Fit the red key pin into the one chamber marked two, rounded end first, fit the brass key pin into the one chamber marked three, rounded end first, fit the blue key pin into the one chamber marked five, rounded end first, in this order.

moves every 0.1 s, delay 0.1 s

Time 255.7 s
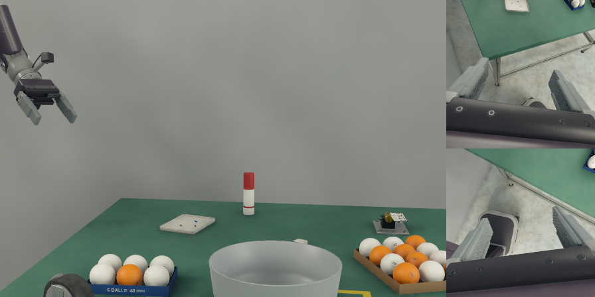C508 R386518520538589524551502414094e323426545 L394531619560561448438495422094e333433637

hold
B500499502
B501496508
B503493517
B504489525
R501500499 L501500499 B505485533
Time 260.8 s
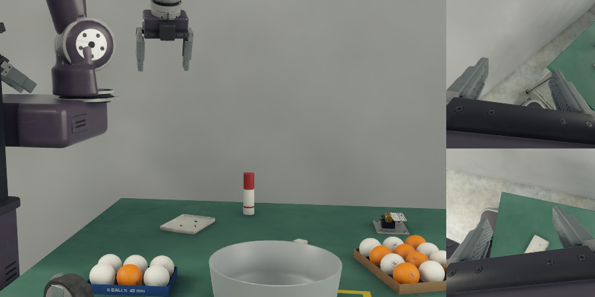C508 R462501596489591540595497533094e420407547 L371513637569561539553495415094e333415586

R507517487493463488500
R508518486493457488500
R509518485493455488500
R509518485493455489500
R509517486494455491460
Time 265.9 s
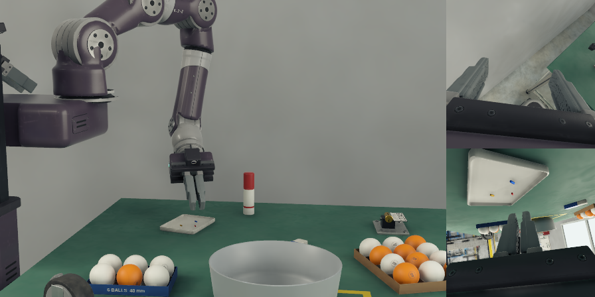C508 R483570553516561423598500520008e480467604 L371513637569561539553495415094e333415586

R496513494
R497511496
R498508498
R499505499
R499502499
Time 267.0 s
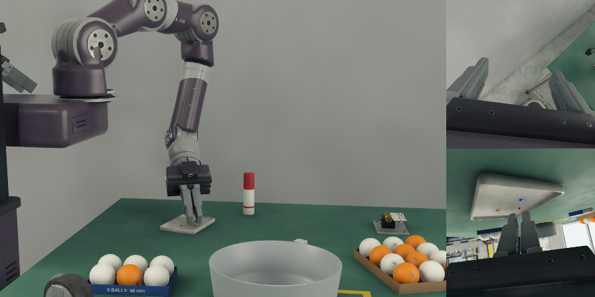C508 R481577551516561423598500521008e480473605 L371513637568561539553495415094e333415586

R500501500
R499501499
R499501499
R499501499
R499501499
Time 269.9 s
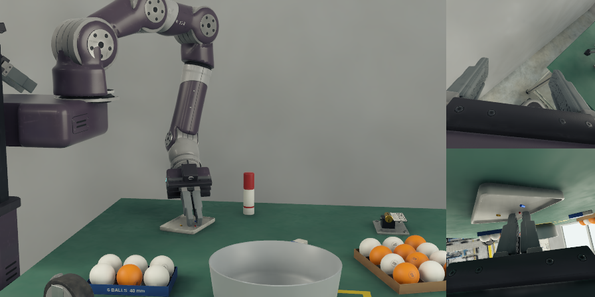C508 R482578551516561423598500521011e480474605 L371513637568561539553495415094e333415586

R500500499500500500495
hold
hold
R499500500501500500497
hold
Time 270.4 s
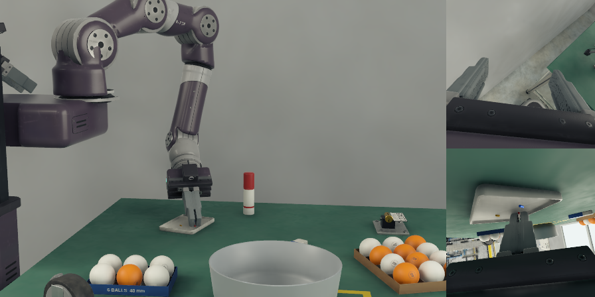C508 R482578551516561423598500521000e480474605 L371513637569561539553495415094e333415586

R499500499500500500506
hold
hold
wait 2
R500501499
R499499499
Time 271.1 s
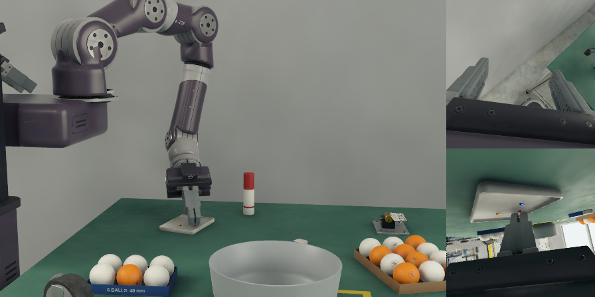C508 R481577551516561422598500521002e480474605 L371513637569561539553495415094e333415586

R499497499
R499495499501501500506
R499495499504504499500
R499496499507508499500
R499497498510511499500
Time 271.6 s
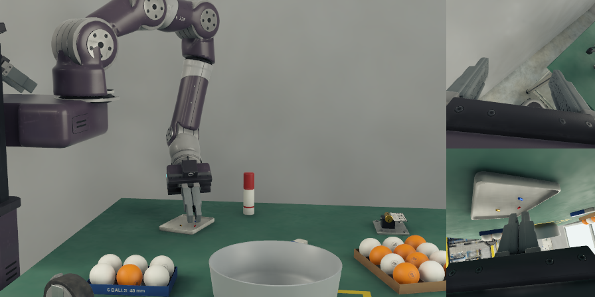C508 R481576551512565425599499515006e482470602 L371513637569561539553495415094e333415586

R499498498512514499500
R499500498514517499500
R499500498515518499500
R499501498515517499500
R498502499515517499500
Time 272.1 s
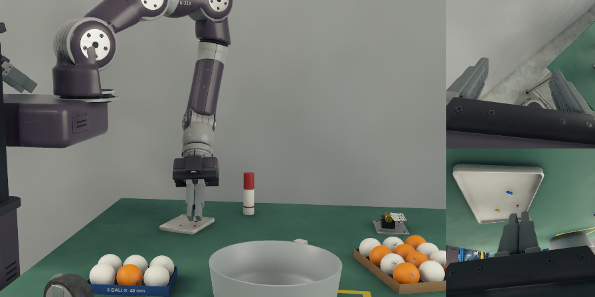C508 R481576550494582443599497485006e490460587 L371513637569561539553495415094e333415586

R498502499513515499500
R498501499510512499500
R499501499507508499500
R499501500505505500500
R499500500
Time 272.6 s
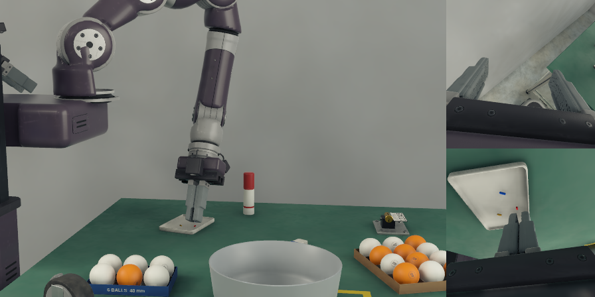C508 R480577550485590460594500465006e493456576 L371513637569561539553495415094e333415586

hold
hold
R498500500500502499500
R497501501500504499500
R498502501500505500500
R499501501500504500500
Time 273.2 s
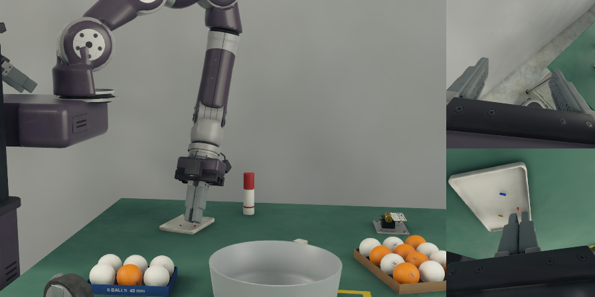C508 R480578551484591461592500461006e494456575 L371513637568561539553495415094e333415586

hold
R499499500500501500500
hold
hold
hold
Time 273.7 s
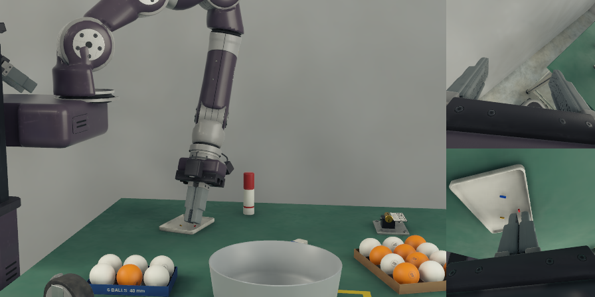C508 R480578551482591462591500458006e494456575 L371513637568561539553495415094e333415586

R499500499
R499501499
R499501499
R499501500
R499501500
R499501500
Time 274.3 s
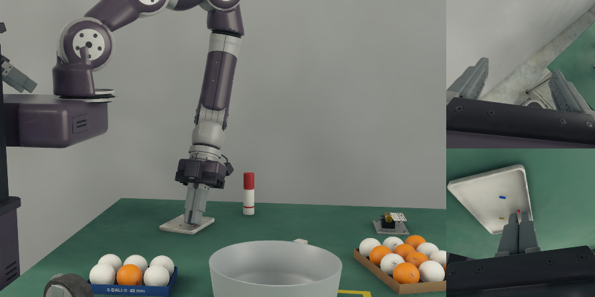C508 R479579551482591461591500458006e494457575 L371513637568561539553495415094e333415586

hold
R499501500
hold
R499499500
hold
hold
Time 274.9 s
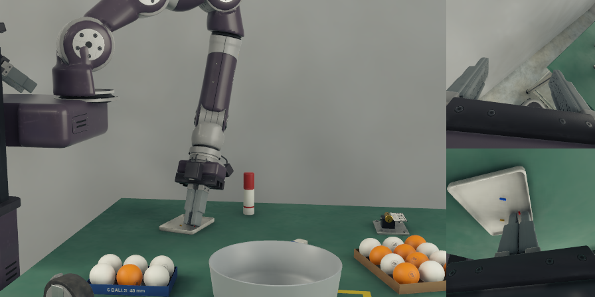C508 R479579551482591461591500458006e494458575 L371513637568561539553495415094e333415586

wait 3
R500499499
hold
R500499500
hold
hold
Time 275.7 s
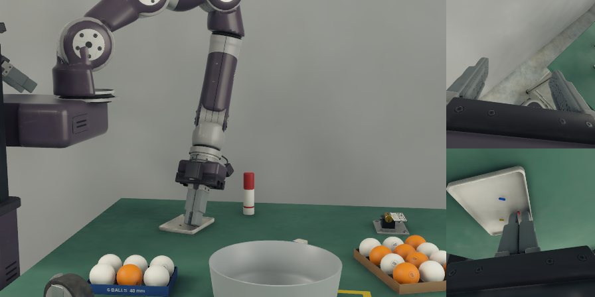C508 R480579551482591462591500458006e494458575 L371513637568561539553495415094e333415586

hold
hold
R499500500
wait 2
R500500499500500500503
R500500499500500500503
hold
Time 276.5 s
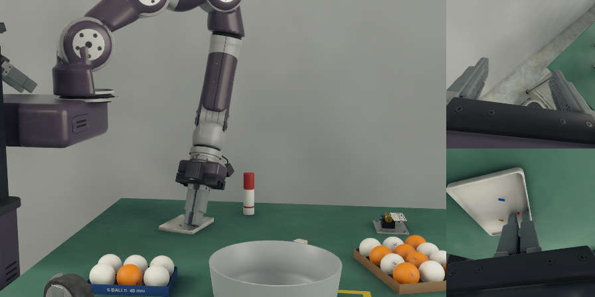C508 R480579551482591461591500458008e495458575 L371513637568561539553495415094e333415586

R499500500
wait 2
R499500500500500500503
R499500500500500500503
R499500500500500499496
hold
R500500499500500500500
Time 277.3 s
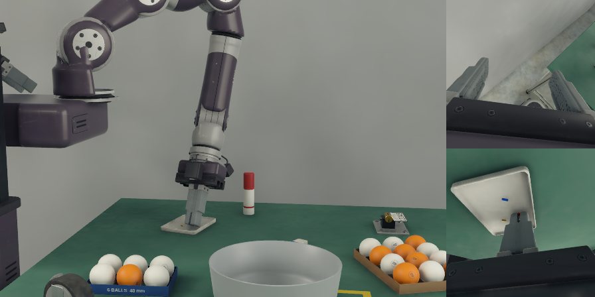C508 R480579551483591461591499458002e494458575 L371513637568561539553495415094e333415586

R500500499500500500497
hold
R500500500500500500505
hold
R499500500
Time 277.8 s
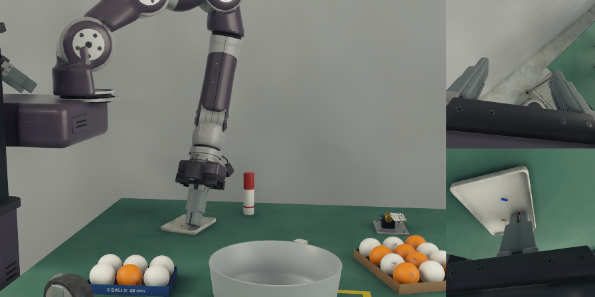C508 R480579551482591461591500458003e494458575 L371513637569561539553495415094e333415586

R499500500500500500497
hold
R499500500500500500505
R500500500500500500505
hold
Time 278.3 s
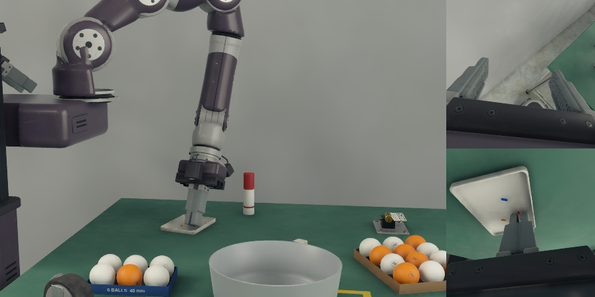C508 R480579551482590461591500458002e494458575 L371513637568561539553495415094e333415586

hold
R499500499500500500497
hold
hold
R499499499500500500509
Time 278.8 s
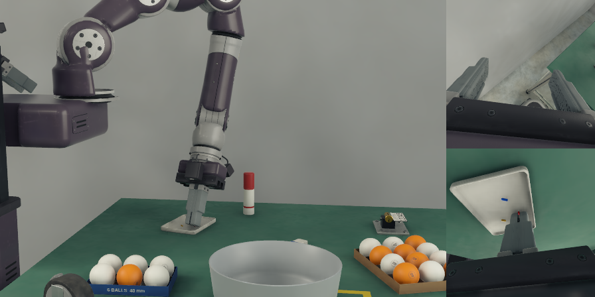C508 R480579551482590461591500458001e494458575 L371513637568561539553495415094e333415586

hold
R499498500
R499497500
R499495500
R499493499
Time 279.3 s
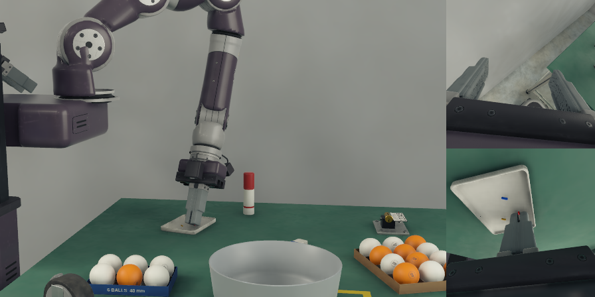C508 R480578551482590461591500458002e494457575 L371513637568561539553495415094e333415586

hold
hold
hold
hold
R500499500500497499500
R500498501500492499500
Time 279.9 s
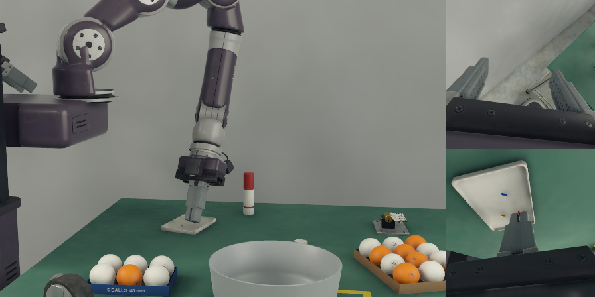C508 R480577551482590461591500458002e494456575 L371513637568561539553495415094e333415586

R500498501500486500500
R500499501500481500500
R500500501500477500500
R501499502500475500500
R501499502500476500500
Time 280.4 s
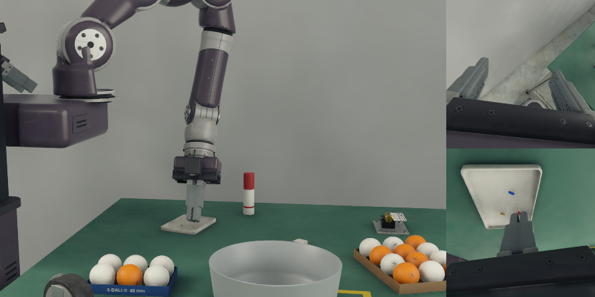C508 R480577551496591458599500490002e488456579 L371513637568562539553495415094e333415586

R501500502500478500500
R501501501500481500500
R500501501500484500500
R500501501500488499500
R500501501500492500500
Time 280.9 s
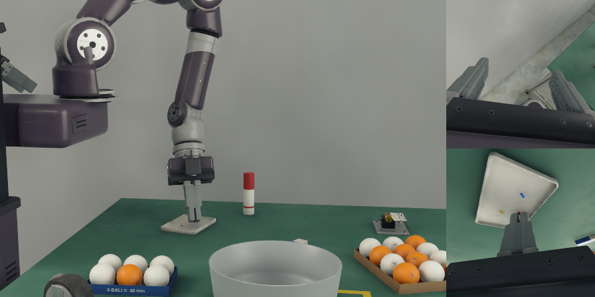C508 R481578552511591459597500526002e483457581 L371513637568562539553495415094e333415586

hold
hold
hold
R499500499
R499501499
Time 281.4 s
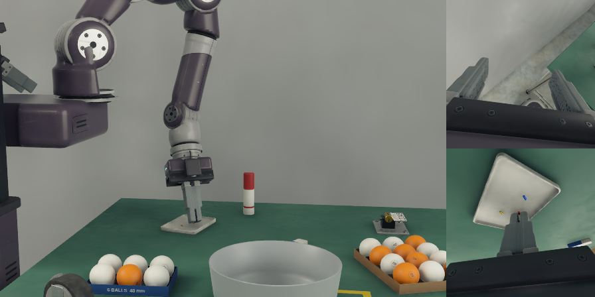C508 R481578552513591460595500530002e483457581 L371513637568561539553495415094e333415586

hold
R499501500
R499501500
R499501500
hold
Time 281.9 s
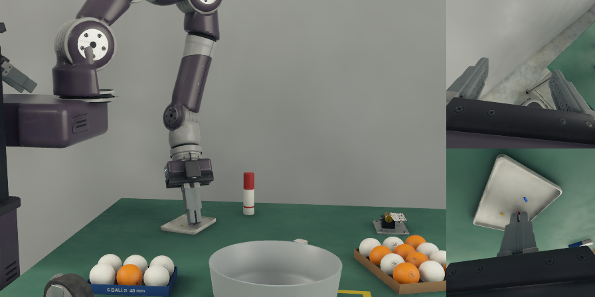C508 R481579552513591460595500530002e483458581 L371513637568561539553495415094e333415586

R500501500
hold
hold
R499499499
hold
hold
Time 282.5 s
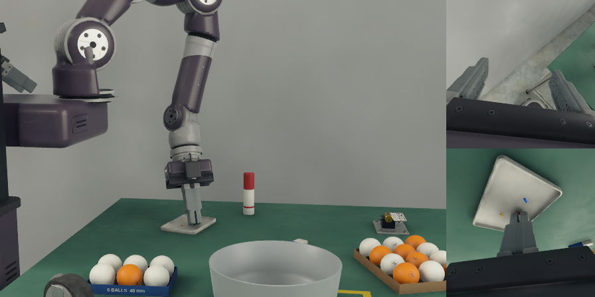C508 R481579552513591460595500530002e483458581 L371513637569561539553495415094e333415586

hold
hold
hold
R500500500
hold
hold
R499500500500500499510
R499500500500500500506
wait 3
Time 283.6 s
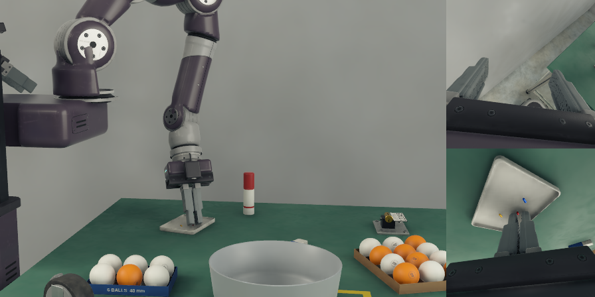C508 R481579552513591460595500530007e483459582 L371513637569561539553495415094e333415586

hold
R499499499
R499498499
R499496499499500499500
R499495500497500498500
R499495500492500497500
R499496501487500496500
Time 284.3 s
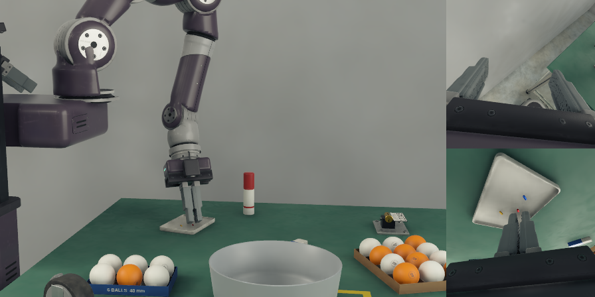C508 R481578552515588455595500530007e482459585 L371513637568561539553495415094e333415586

R499496502484500495500
R499496501482500495500
R499497501482500495500
R499499501483500495500
R499499500487500496500
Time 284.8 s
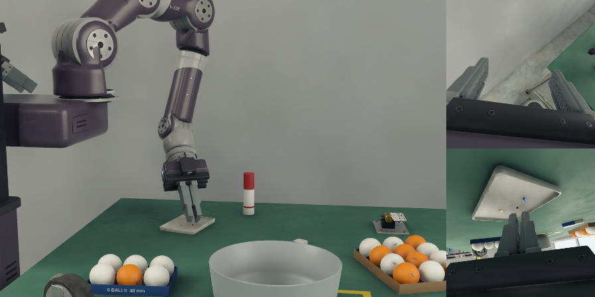C508 R481576553522568430595500530007e477469604 L371513637568562539553495415094e333415586

R499499500492500497500
R499499500496500498500
hold
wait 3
R500500499
R500502498
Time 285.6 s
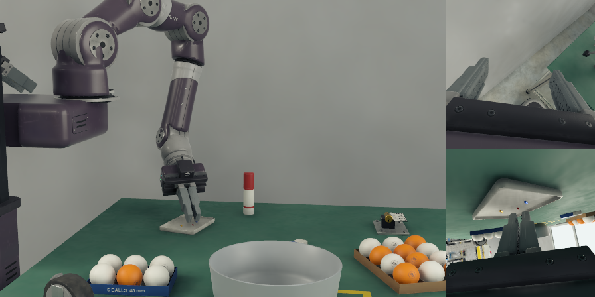C508 R481576553524561425595500530007e475473607 L371513637568561539553495415094e333415586

R500503498
R499502499
R499501500
R500501500
R500501499
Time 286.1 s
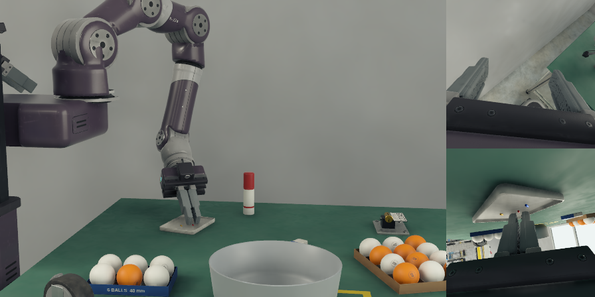C508 R481577553524561425595500530007e475474607 L371513637568561539553495415094e333415586

R499501499
R499501499
R500499499
hold
hold
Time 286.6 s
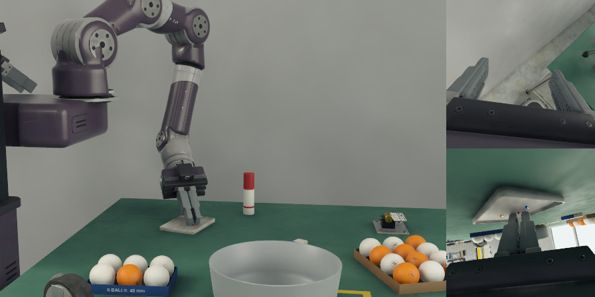C508 R481578553524561425595500530007e475475607 L371513637569561539553495415094e333415586

hold
R499499500
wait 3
R499500499
hold
hold
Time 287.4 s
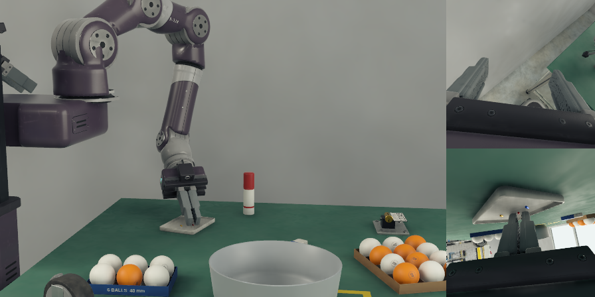C508 R481578553524561425595500530007e475475607 L371513637569561539553495415094e333415586

R500500500
R500499500
R499499500
R499499500
R499499501
hold
R499500500
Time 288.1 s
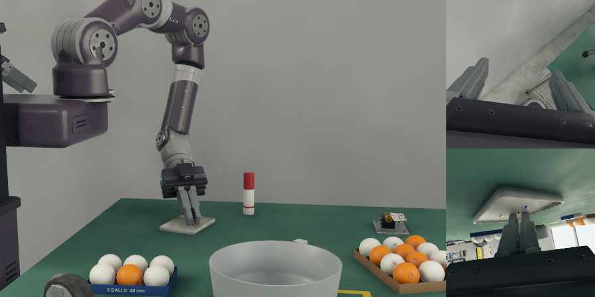C508 R481578553524561425595500530007e475474607 L371513637568561539553495415094e333415586

hold
R499500499
hold
hold
R500499499
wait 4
R500500499
hold
R499500499
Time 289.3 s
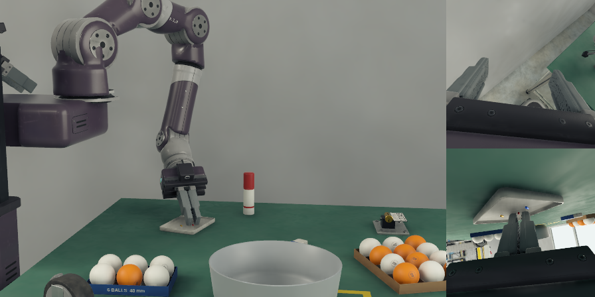C508 R481578553524561425595500530007e475475607 L371513637569561539553495415094e333415586

hold
hold
R500500499500500500503
R500500499500500500503
R499500500500500500503
R499500500500500500497
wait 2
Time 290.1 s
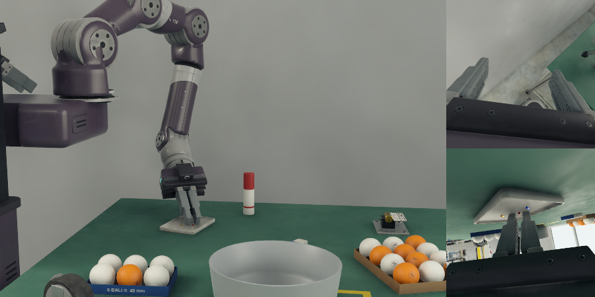C508 R481578553524561425595500531002e475475608 L371513637569561539553495415094e333415586

R500500499501500500497
hold
R500500499500500500504
hold
hold
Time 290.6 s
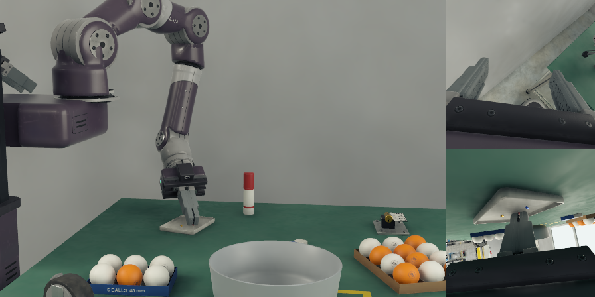C508 R481578553524561425595500531002e475475607 L371513637569561539553495415094e333415586

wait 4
R499499499
R499498499
R499495499
R500491499
R500491499
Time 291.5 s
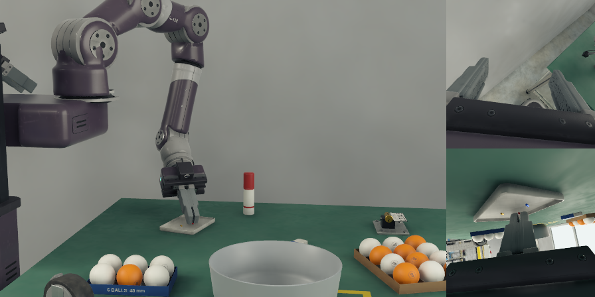C508 R481576553524561425595500531002e475473607 L371513637568561539553495415094e333415586

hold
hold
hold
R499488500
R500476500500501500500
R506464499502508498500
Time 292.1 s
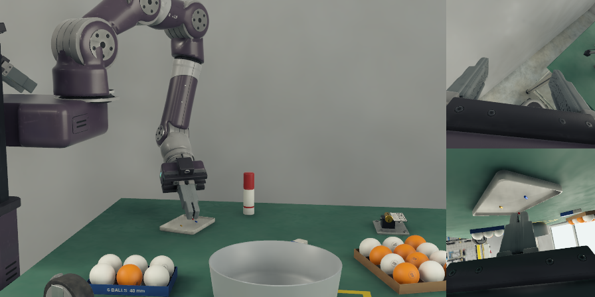C508 R481572553524561425595500531002e474467606 L371513637568562539553495415094e333415586

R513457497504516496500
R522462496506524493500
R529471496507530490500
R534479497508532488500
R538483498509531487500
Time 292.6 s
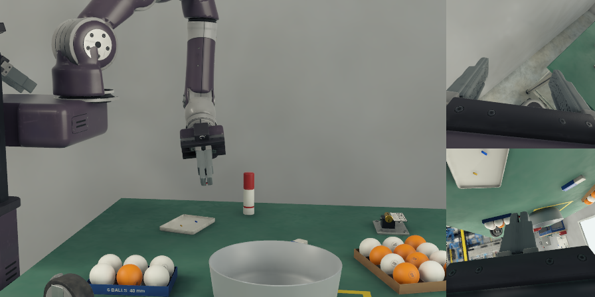C508 R491554553503568427599487492002e482445588 L371513637569561539553495415094e333415586

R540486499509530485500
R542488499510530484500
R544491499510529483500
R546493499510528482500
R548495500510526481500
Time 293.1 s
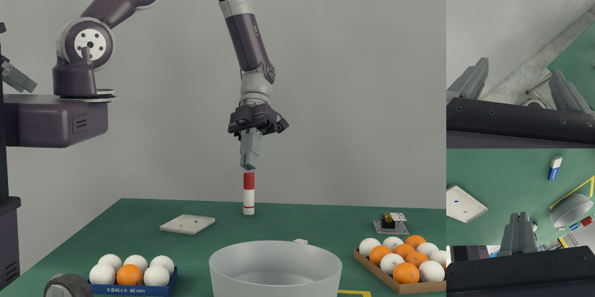C508 R514549553487582444572469438002e489442572 L371513637569561539553495415094e333415586

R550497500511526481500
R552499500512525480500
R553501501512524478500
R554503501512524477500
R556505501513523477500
